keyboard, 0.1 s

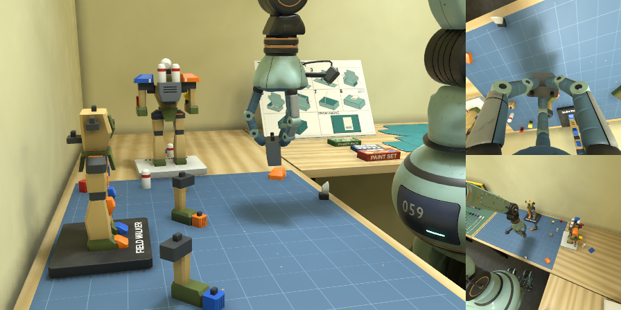R 83 164 816, 0 100 4, -55 3 -83, 23, tips 0 -16 144, 12 5 145, -25 13 147. Base. Camera 1099, 0 23 97, 100 0 0

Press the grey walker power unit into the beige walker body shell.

> a16 r16 s12 q1 x15
